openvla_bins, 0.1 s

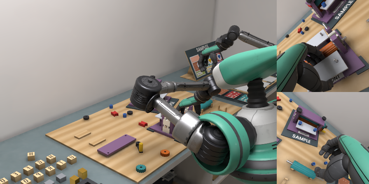R 332 -107 1700, -3 93 37, -77 -25 58, 31, tips 15 24 124, 22 70 125, 4 69 125, -13 71 122, -27 72 109. L 223 123 1554, -2 92 38, 75 26 -61, 54, tips 15 -11 124, 21 -80 126, 4 -80 125, -13 -80 122, -28 -77 109. Base. Camera 1566, 2 -93 -37

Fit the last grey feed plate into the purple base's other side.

128 128 128 128 128 128 82 128 128 128 128 128 128 128 128 128 128 128 128 128 128 128 128 128 128 128 128 128 164 128 129 128 128 128 128 128 127 128 128 127 128 128 128 128 128 128 128
